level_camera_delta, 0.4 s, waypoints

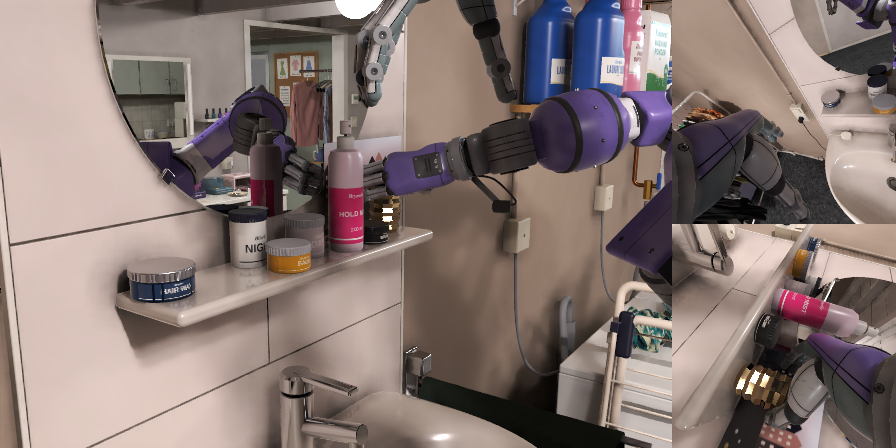R 72 162 1065, -43 35 83, -89 0 -46, 66, tips 15 6 124, 21 87 125, 4 87 125, -13 88 122. L 85 0 568, 0 100 0, 99 0 13, 96, tips 15 12 123, 21 -106 124, 4 -106 125, -13 -107 122. Camera 1436, 0 20 98, 100 1 0

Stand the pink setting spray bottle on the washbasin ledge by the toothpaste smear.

R520481468494505503508t500496500i500504500m500504500r500504500
